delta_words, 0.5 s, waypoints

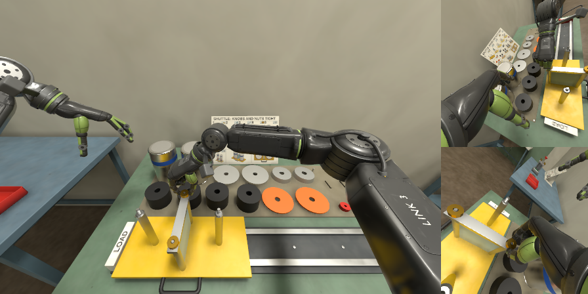R -116 390 311, -1 100 -2, -100 -1 0, 12, tips 16 28 124, 15 65 126, 6 44 70, -10 42 62, -22 41 56. L -333 244 363, 15 97 -19, -77 0 -64, 96, tips 15 12 123, 21 -106 124, 4 -106 125, -13 -107 122, -28 -104 102. Base. Head 0 34. Camera 617, 0 57 82, 100 0 0

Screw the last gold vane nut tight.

R left 1 up 1 near 1 tipaway 0 close 1t482502500i516498500m500500500r500500500l500500500 L right 0 B500500500 E501500
